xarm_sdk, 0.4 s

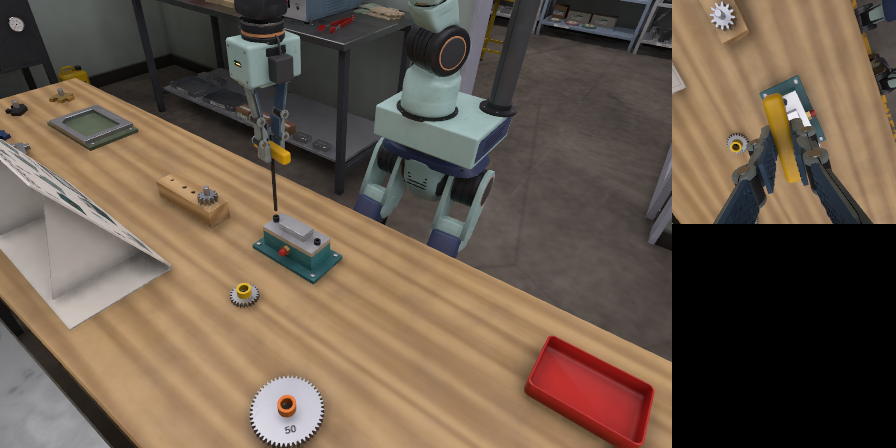R 502 -56 221, 1 0 -100, -99 16 -1, 17. Base. Camera 964 439 596, -62 -47 -63, -62 78 3
arm.set_servo_cartesian([502.4, -55.5, 220.8, -179.7, 0.1, -99.1])
arm.set_gripper_position(103)
base.move(0.0, 0.0, 0.0)

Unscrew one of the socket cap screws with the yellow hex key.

arm.set_servo_cartesian([502.4, -55.5, 220.7, -179.7, 0.1, -116.7])
arm.set_gripper_position(1)
base.move(-0.1, 0.1, 0.0)
